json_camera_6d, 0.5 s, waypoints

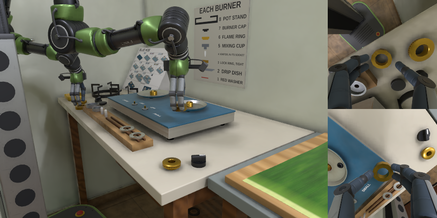R 49 -17 761, 3 96 26, -22 26 -94, 38, tips 0 -28 145, 12 27 146, -12 28 147. L -405 -42 1193, 3 96 27, 4 -27 96, 58, tips 0 38 145, 12 -37 146, -12 -37 146. Base. Camera 1131, -3 -96 -27
{"right": {"position": [0.049, -0.017, 0.761], "rotation": [0.974, 0.032, -0.224, -0.224, 0.263, -0.938], "gripper": 0.038, "thumb": [0.000, -0.028, 0.145], "index": [0.012, 0.027, 0.146], "middle": [-0.012, 0.028, 0.147]}, "left": {"position": [-0.405, -0.042, 1.193], "rotation": [-0.999, 0.018, 0.044, 0.038, -0.272, 0.962], "gripper": 0.058, "thumb": [0.000, 0.038, 0.145], "index": [0.012, -0.037, 0.146], "middle": [-0.012, -0.037, 0.146]}, "base": [0.000, 0.000, 0.000]}

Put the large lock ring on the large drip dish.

{"right": {"position": [0.087, -0.061, 0.894], "rotation": [0.980, -0.082, 0.180, 0.196, 0.261, -0.945], "gripper": 0.023, "thumb": [0.000, -0.015, 0.141], "index": [0.012, 0.018, 0.144], "middle": [-0.012, 0.016, 0.144]}, "left": {"position": [-0.405, -0.042, 1.193], "rotation": [-0.999, 0.018, 0.044, 0.038, -0.271, 0.962], "gripper": 0.058, "thumb": [0.000, 0.039, 0.145], "index": [0.012, -0.037, 0.146], "middle": [-0.012, -0.037, 0.146]}, "base": [0.000, 0.000, 0.000]}
